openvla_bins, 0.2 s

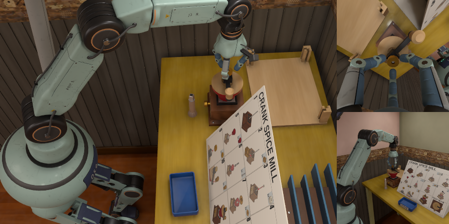R 188 -136 1201, 8 58 81, -98 20 -5, 37, tips 0 -26 146, 23 13 146, -23 14 146. Base. Camera 1925, -8 -58 -81

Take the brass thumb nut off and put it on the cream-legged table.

128 128 128 129 131 132 70 128 128 128 128 128 128 128 128 128 128 128 128
